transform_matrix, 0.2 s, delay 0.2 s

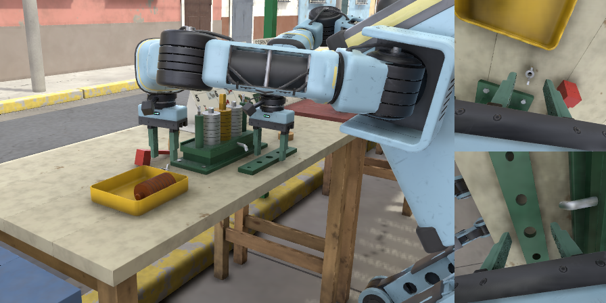R 418 -25 822, 0 0 -100, 100 -6 0, 66. L 592 206 851, -1 0 -100, 100 7 -1, 46. Base. Camera -99 1039 1201, 50 -81 -30, -85 -53 1
right matrix: 0.057 0.998 0.000 0.418 0.998 -0.057 0.002 -0.025 0.002 0.000 -1.000 0.822; gripper: 0.066
left matrix: -0.074 0.997 -0.006 0.592 0.997 0.074 -0.003 0.206 -0.002 -0.006 -1.000 0.851; gripper: 0.046
base: 0.000 0.000 0.000

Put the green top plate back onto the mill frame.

right matrix: 0.057 0.998 0.001 0.419 0.998 -0.057 0.002 -0.024 0.003 0.001 -1.000 0.813
